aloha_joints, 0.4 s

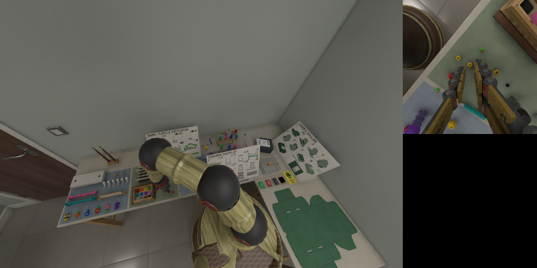R joints -41 36 49 83 -1 12 93, 402 318 39, 0 0 -100, 79 62 0, 16. Torso joints 426. Base. Camera 48 172 1109, 58 -21 -79, -33 -94 0
[-0.708, 0.627, 0.862, 1.445, -0.013, 0.201, 1.628, 0.12, 0.426, 0.000, 0.000, 0.000]

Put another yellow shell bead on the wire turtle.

[-0.708, 0.673, 0.867, 1.412, -0.011, 0.182, 1.626, 0.12, 0.426, 0.000, 0.000, 0.000]
